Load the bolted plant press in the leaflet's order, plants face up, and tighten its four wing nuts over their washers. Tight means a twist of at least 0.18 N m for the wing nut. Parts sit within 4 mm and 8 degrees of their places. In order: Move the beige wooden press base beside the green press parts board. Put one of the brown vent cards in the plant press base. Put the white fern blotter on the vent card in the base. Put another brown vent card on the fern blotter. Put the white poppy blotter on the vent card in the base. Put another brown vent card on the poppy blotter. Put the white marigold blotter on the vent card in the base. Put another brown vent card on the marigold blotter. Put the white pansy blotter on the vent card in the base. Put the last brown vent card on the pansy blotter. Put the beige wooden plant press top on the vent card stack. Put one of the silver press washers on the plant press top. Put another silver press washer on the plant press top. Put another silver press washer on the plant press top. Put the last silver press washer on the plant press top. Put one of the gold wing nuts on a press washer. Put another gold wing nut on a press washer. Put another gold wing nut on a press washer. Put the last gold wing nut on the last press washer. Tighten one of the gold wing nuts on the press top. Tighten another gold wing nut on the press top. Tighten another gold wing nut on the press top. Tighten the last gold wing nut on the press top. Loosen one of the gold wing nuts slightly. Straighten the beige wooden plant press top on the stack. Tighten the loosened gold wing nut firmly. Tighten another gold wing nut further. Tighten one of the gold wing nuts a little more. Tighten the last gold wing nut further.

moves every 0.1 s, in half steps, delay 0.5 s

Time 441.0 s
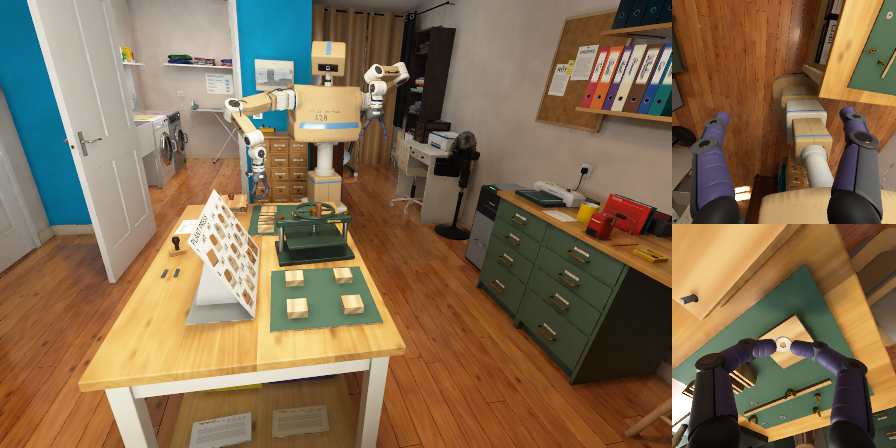C525 R406653644505600495551502586014t500484630i500514630e372549677 L550575678500600500406500466126t500575646i500426647e581499721

R404482465493530495500
R422490470493524495500
R446498480494516498500
R466504488
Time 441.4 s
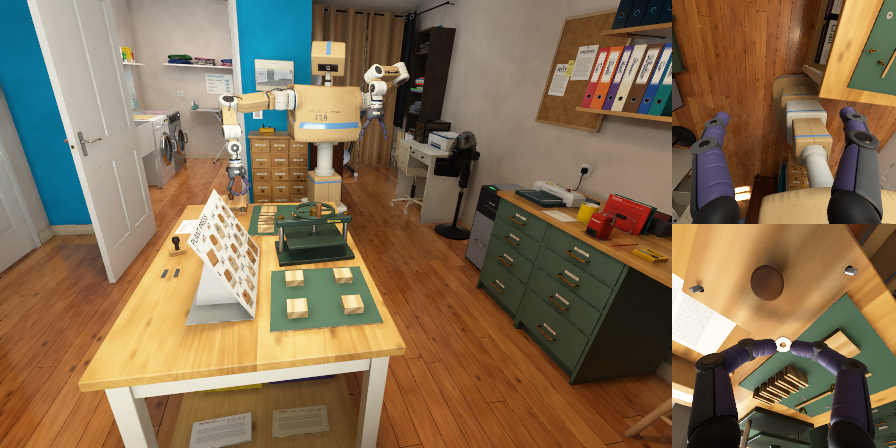C525 R382646634509599490569501572013t500484630i500514630e364545685 L550575678500600500406500466126t500575646i500426647e581499721

R485504494
hold
R500498504
hold
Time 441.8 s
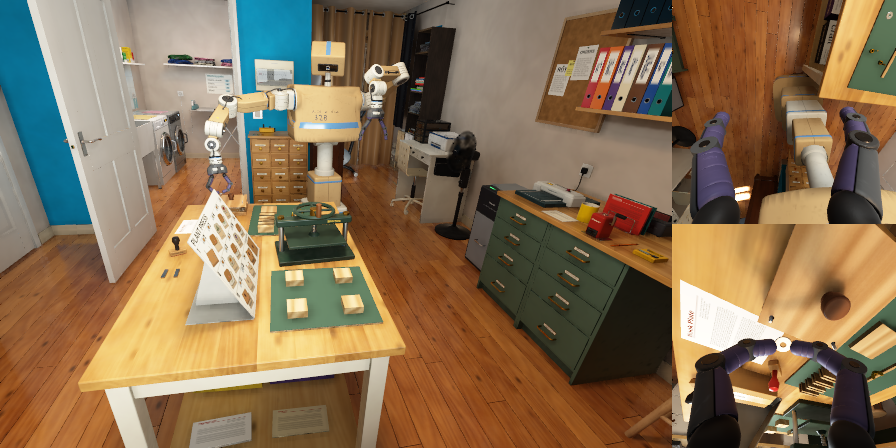C525 R362643626512598483582500557013t500484630i500514630e364546685 L550575678500600500406500466126t500575646i500426647e581499721

hold
hold
hold
hold
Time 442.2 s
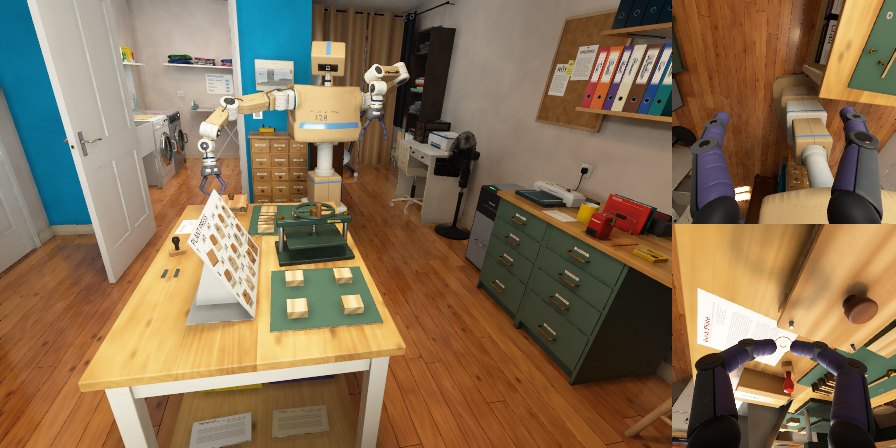C525 R357644624512598482584500554013t500484630i500514630e366548683 L550575678500600500406500466126t500575646i500426647e581499721

hold
R502494505
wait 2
R503496503
hold
R509498504
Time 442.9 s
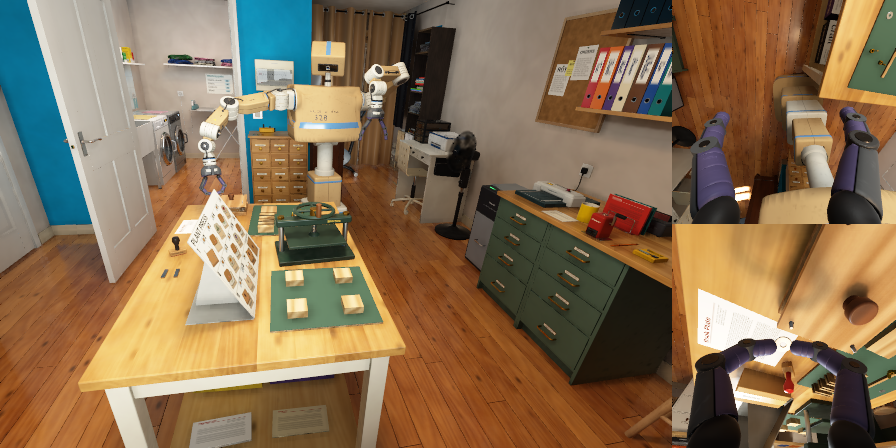C525 R357644624511598482584500554013t500484630i500514630e366548683 L550575678500600500406500466126t500575646i500426647e581499721

R515498506
R517496507
R515496506501500498500
hold
hold
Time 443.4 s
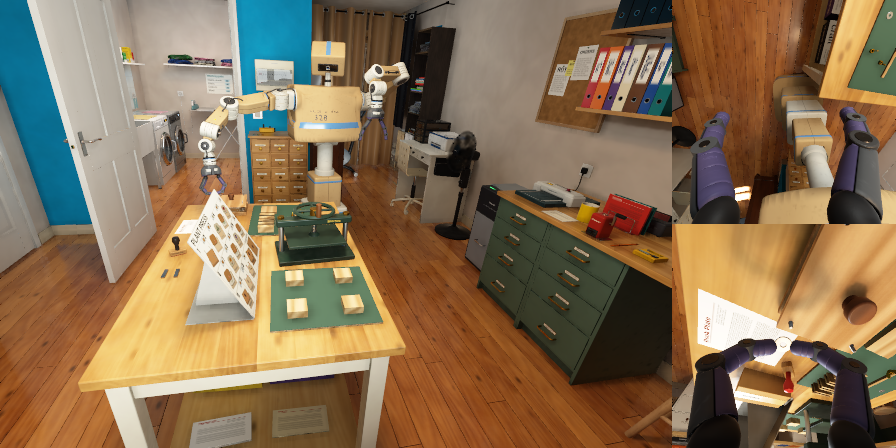C525 R358644624511598482584500554013t500484630i500514630e366548683 L550575678500600500406500466126t500575646i500426647e581499721

hold
hold
hold
R501508507
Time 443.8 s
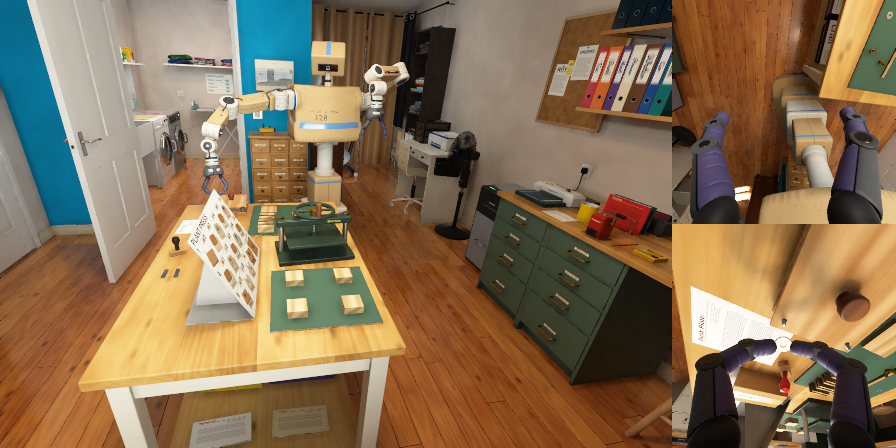C525 R360644624512598482584500554013t500484630i500514630e365547684 L550575678500600500406500466126t500575646i500426647e581499721

R499518508
R498528510499500502500
R499528508
R500518506
R500508504
hold
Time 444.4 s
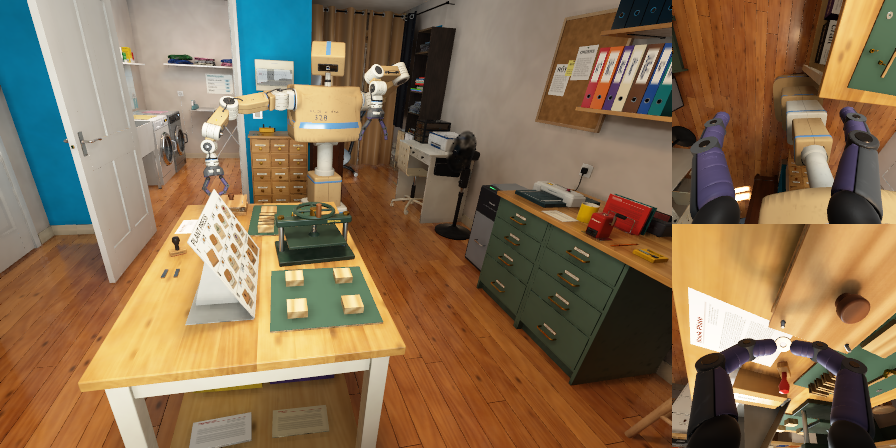C525 R360646625512598482584499554013t500484630i500514630e366548684 L550575678500600500406500466126t500575646i500426647e581499721

hold
hold
hold
hold
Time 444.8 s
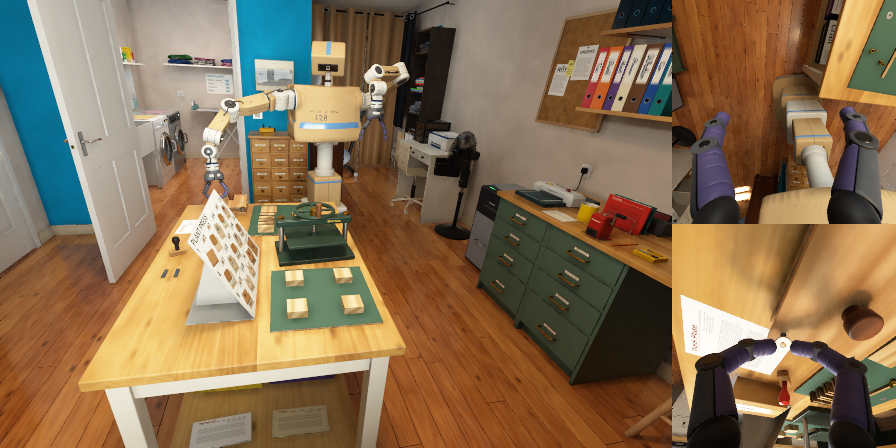C525 R359651626512598482584500554013t500484630i500514630e367550683 L550575678500600500406500466126t500575646i500426647e581499721

R502496501
hold
R503500499
R502504501
R504508502
R503510503
R503510503t500501500i500499500
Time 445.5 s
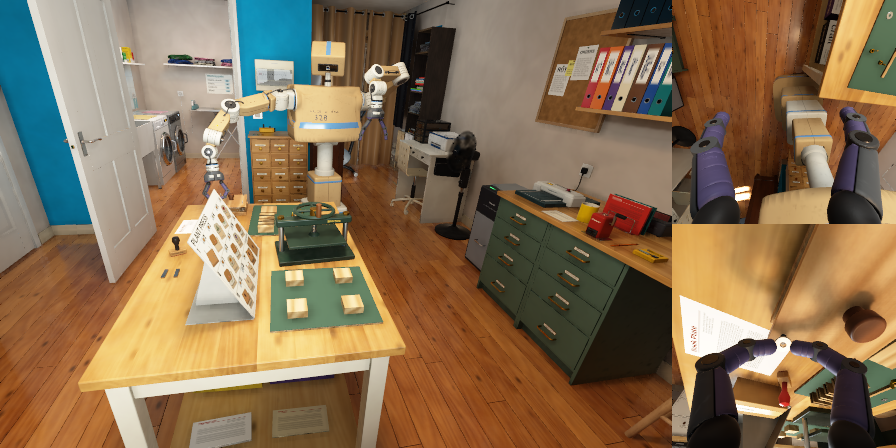C525 R359651625512598482584500554013t500484630i500514630e367551683 L550575678500600500406500466126t500575646i500426647e581499721

R500506504t500499500i500501500
R500502504t500496500i500503500
R500496504t500494500i500506500
R503486503t500496500
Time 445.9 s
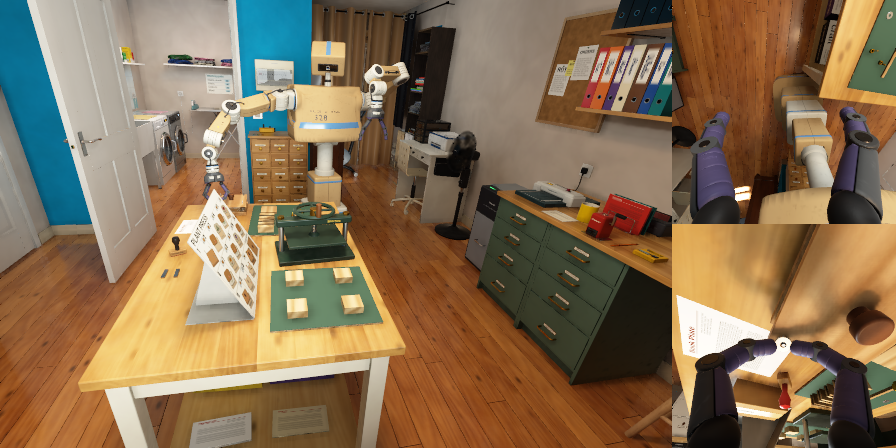C525 R360653625512598482584500554013t500484630i500514630e368552682 L550575678500600500406500466126t500575646i500426647e581499721

R503472503
R503458503
R503446503e488466504
R500452504
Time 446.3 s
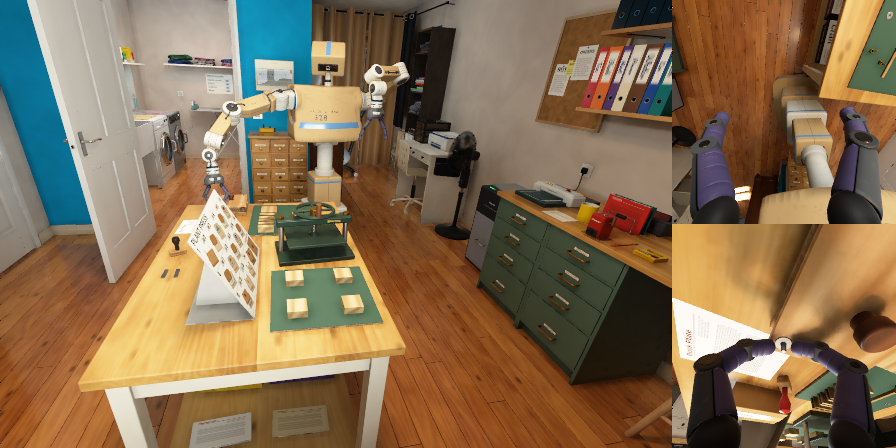C525 R359655625512598482584500554018t500481630i500516630e369554681 L550575678500600500406500466126t500575646i500426647e581499721

R500462504
R502480505
hold
hold
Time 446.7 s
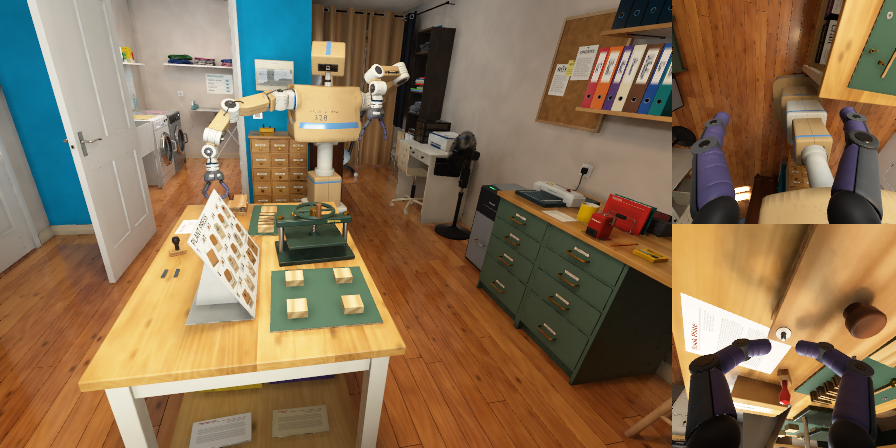C525 R360648625511598482584500554025t500479630i500520631e366549683 L550575678500600500406500466126t500575646i500426647e581499721

R514490523505494504500
R525484549510488508500
R544490578514482512500
R553502597518478514500
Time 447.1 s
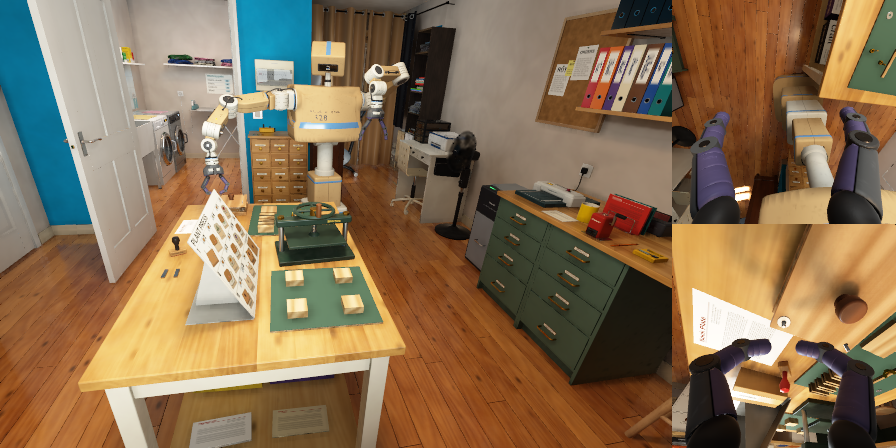C525 R360644625511598482584500554025t500479630i500520631e365546685 L550575678500600500406500466126t500575646i500426647e581499721

R556510605519476512500
R552512599515480511500
R539510574510486506500
R525504549507492503500
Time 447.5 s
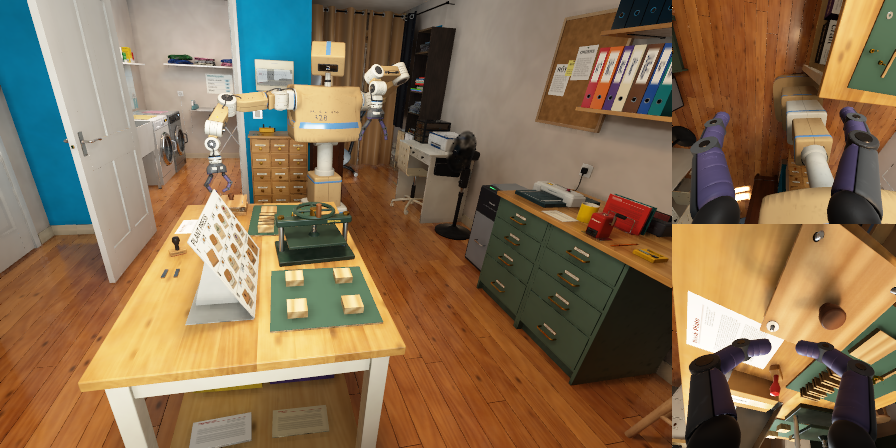C525 R362642631508599486581501559025t500479630i500520631e363544687 L550575678500600500406500466126t500575646i500426647e581499721

R512500524
hold
R503498503
hold
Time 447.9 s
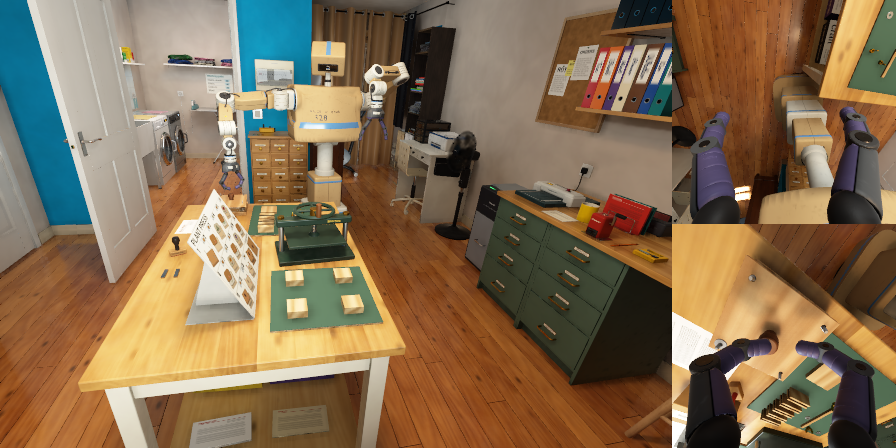C525 R374645652500600498571501571025t500479630i500520631e358543695 L550575678500600500406500466126t500575646i500426647e581499721

B500501501
B500509511
B500523528
B500539545
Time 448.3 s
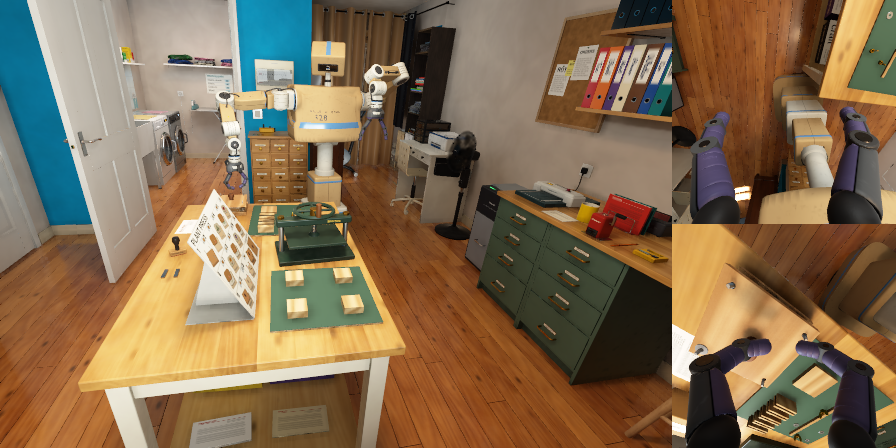C525 R375645655500600500570500572025t500479630i500520631e358543695 L550575678500600500406500466126t500575646i500426647e581499721

B499549556
B499552559
B499547554
R488502502 B500536541
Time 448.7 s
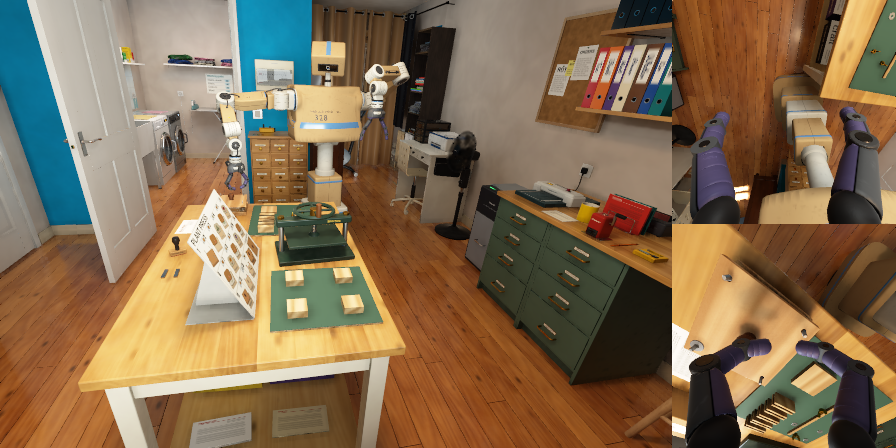C525 R378646653501600500568499573025t500479630i500520631e360543694 L552575679501600500407501464126t500575646i500426647e582499723

B500520523
B504507512
B512502514
B522502523
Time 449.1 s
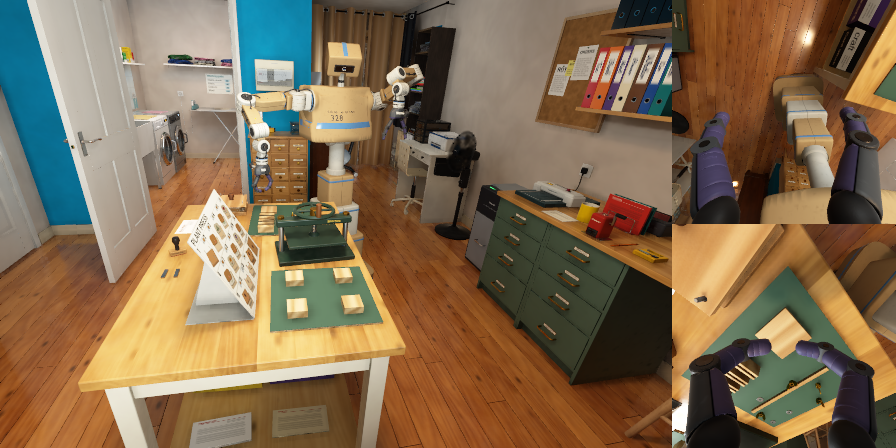C525 R420645646500600500555500583025t500479630i500520631e394543681 L587576701499600500414499448126t500575646i500426647e608499750

B530503533
B536503540
B540504544
B540505544
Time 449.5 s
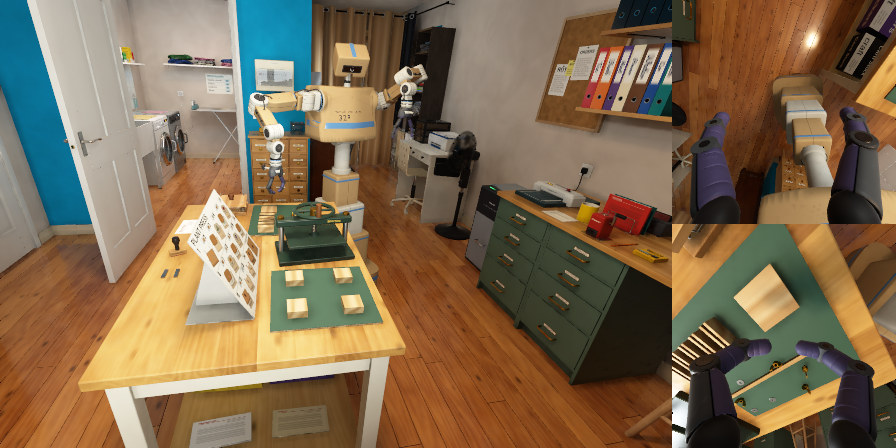C525 R429645643500600500551500586025t500479630i500520631e402543679 L593575707500600500417500444126t500575646i500426647e613499756

B536504540
B531503536
B522502525
B513501514
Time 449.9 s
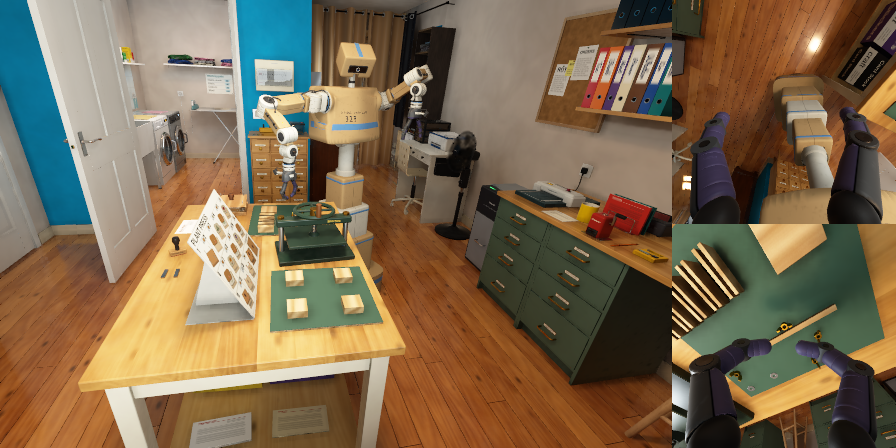C525 R451645625500600500542500591025t500479630i500520631e418543660 L608575705500600500423500436126t500575646i500426647e621499756

hold
hold
hold
hold
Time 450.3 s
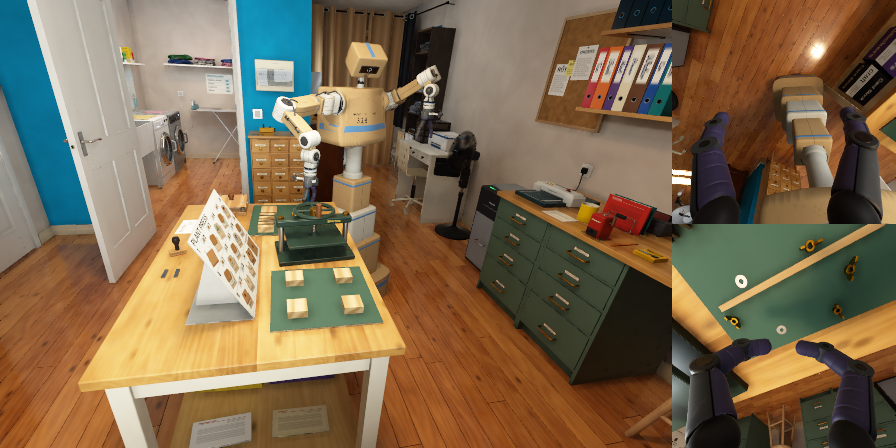C525 R476645609500600500532500595025t500479630i500520631e440543640 L624575705500600500430500429126t500575646i500426647e632499758

hold
hold
hold
R498500504
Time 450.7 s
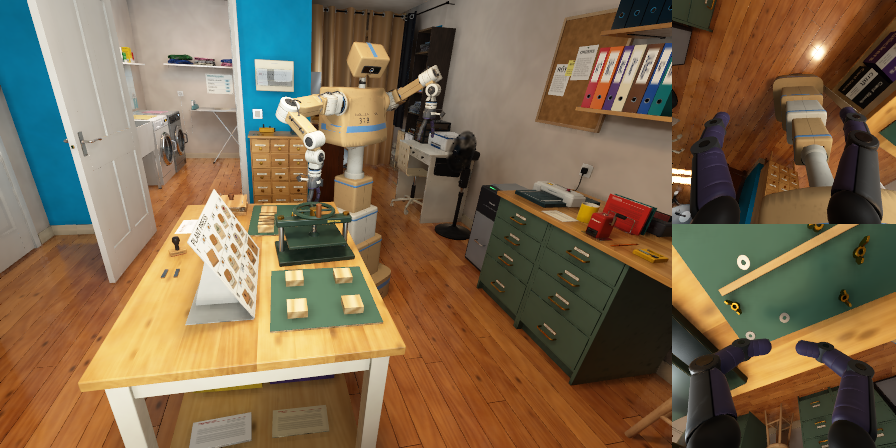C525 R479645607500600500531500595025t500479630i500520631e446542635 L625575705500600500431500428126t500575646i500426647e634499758

R500518504
R502540505
R502560505
R500568504
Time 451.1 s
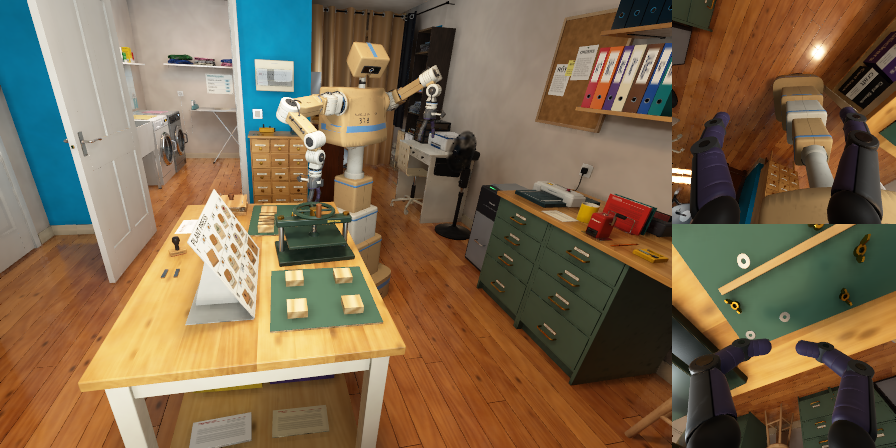C525 R479645607500600500531500595025t500479630i500520631e446543635 L625575705500600500431500428126t500575646i500426647e634499758

R500558504
R500540504
R500518504
hold
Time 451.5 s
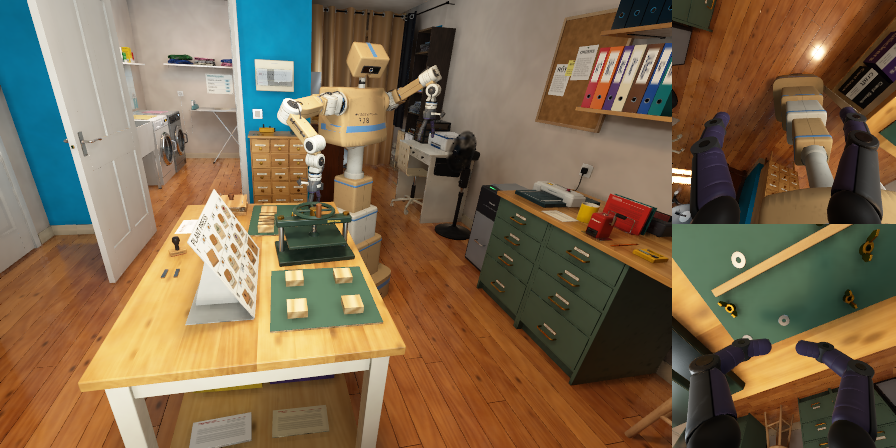C525 R479653608500600501531500595025t500479630i500520631e449545633 L625575705500600500431500428126t500575646i500426647e634499758

hold
R499496502
hold
hold
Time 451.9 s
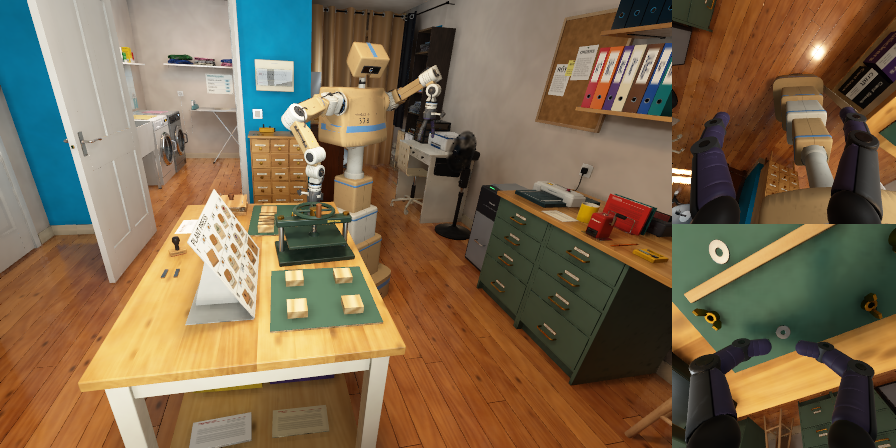C525 R479663608500600501531499595025t500479630i500520631e454549631 L625575705500600500431500428126t500575646i500426647e634499758

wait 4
R502496501
hold
hold
hold
R497504501
R497514501
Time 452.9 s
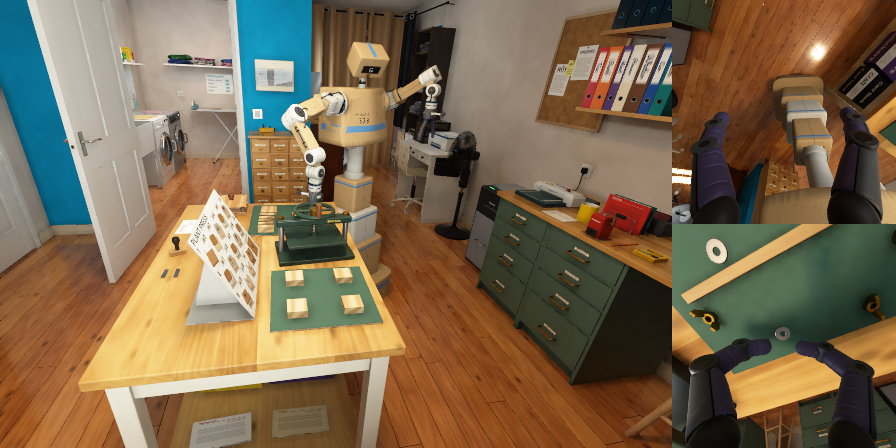C525 R479663608500600500531500595025t500479630i500520631e454549631 L625575705500600500431500428126t500575646i500426647e634499758

R497522501
R499526502
R499520502
R498514504t500507500i500495500
hold
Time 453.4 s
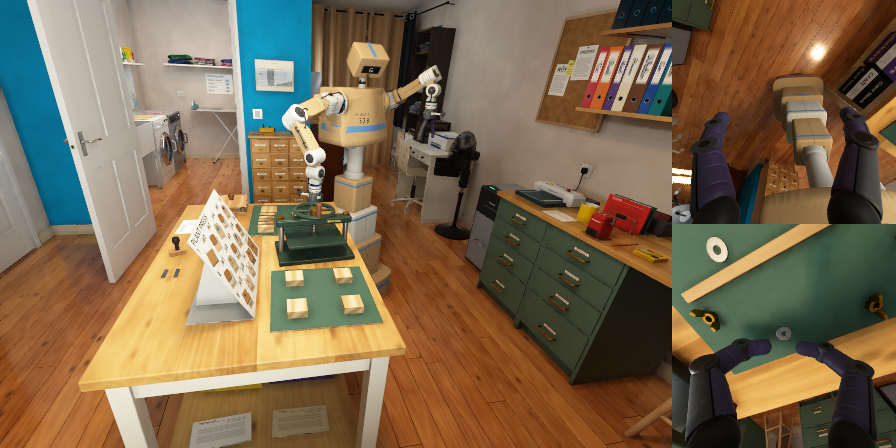C525 R479664607500600500531500595025t500479630i500520631e454550631 L625575705500600500431500428126t500575646i500426647e634499758

Ri500495500
Rt500502500i500495500
Rt500498500i500499500
Rt500500499i500496498
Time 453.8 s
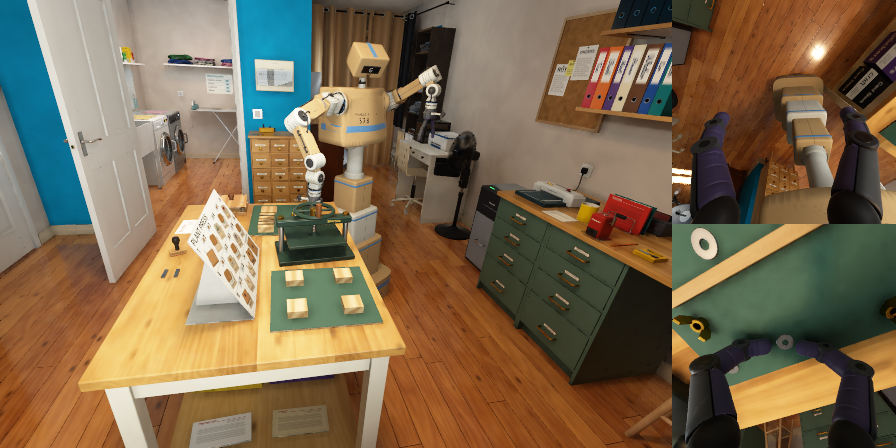C525 R479669607500600500531500595022t500480630i500519631e457553630 L625575705500600500431500428126t500575646i500426647e634499758

Rt500501498i500496497
Rt500502499i500495498
R501498503
hold
R501496503
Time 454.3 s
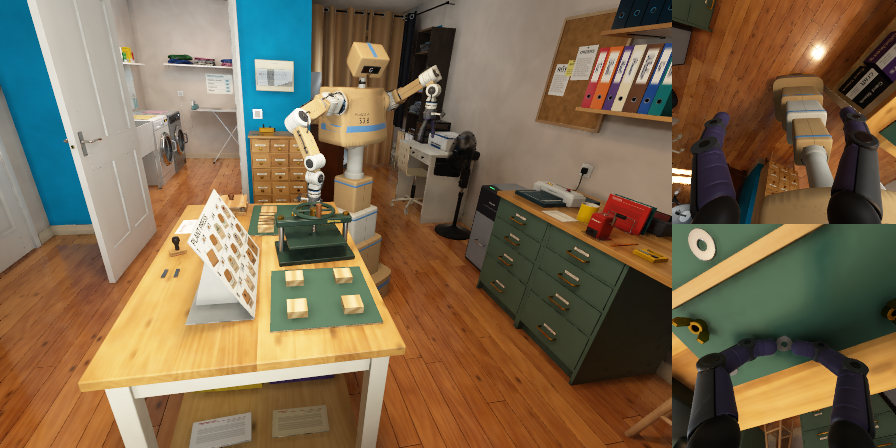C525 R479670607500600500531500595014t500484629i500515630e457553630 L625575705500600500431500428126t500575646i500426647e634499758

R499492502
R494484504
R468466510498510499500
R439452518498522499500
R412444525498534499500
R400444528496542498500
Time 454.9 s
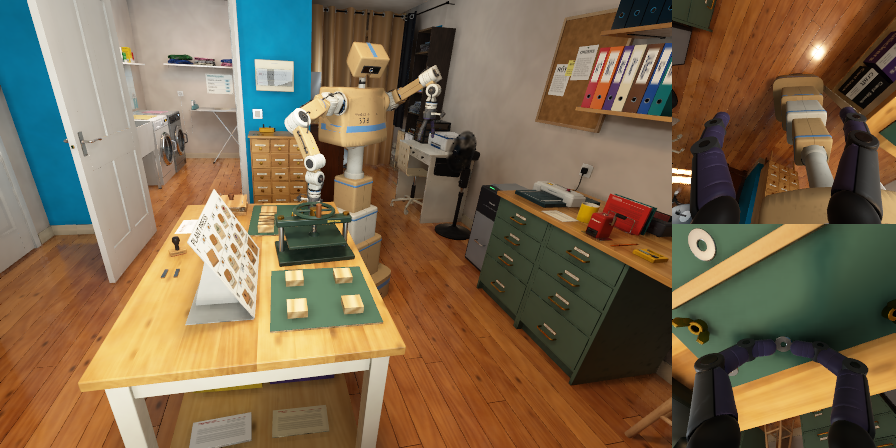C525 R479669607500600500531500595014t500484630i500514630e457553630 L625575705500600500431500428126t500575646i500426647e634499758

R393446530496548498500
R392452531497550497500
R395456530497552497500e442464563
R393460530496554498500e450470564
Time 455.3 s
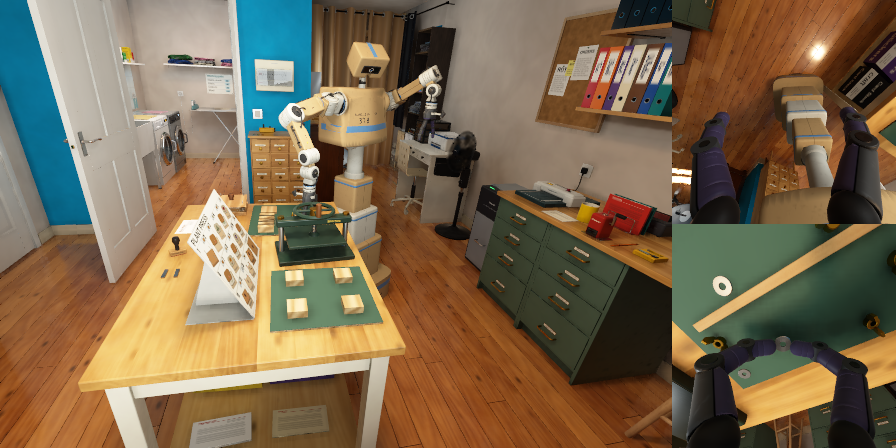C525 R471663609500600499540501592014t500483630i500514630e450549633 L625575705500600500431500428126t500575646i500426647e634499758

R393462530496558498500e457472562
R393466530496558498500t500504498e466478555
R395470528497558497500e473482550
R393474530497558497500e477492547
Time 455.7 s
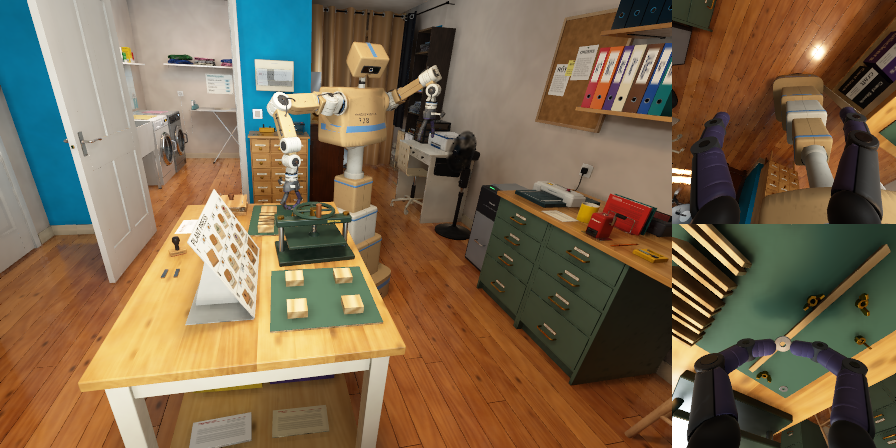C525 R446652615501600496571502570014t500483630i500514630e432537648 L625575705500600500431500428126t500575646i500426647e634499758

R395478528496558498500
R395480530496558498500
R395488528496554498500
R401494526496552498500
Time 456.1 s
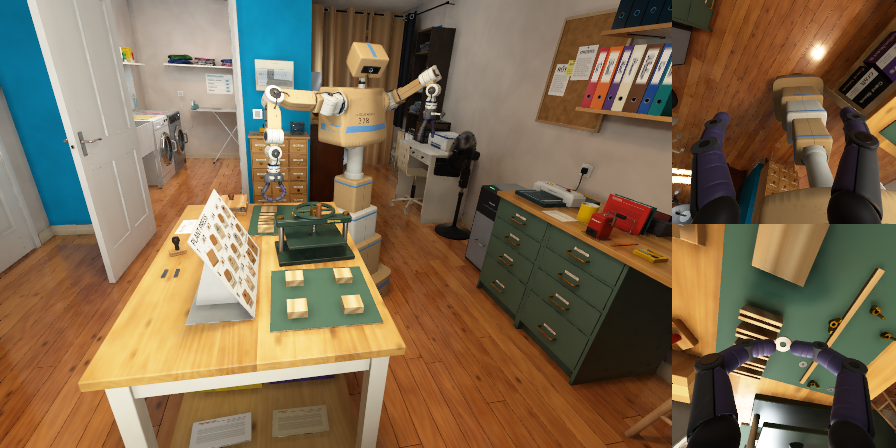C525 R427646620500600493592503540014t500484630i500514630e425532658 L625575705500600500431500428126t500575646i500426647e634499758

R416502522496542500500
R436506519497532501500
R458506513497520501500
R475504509499510502500
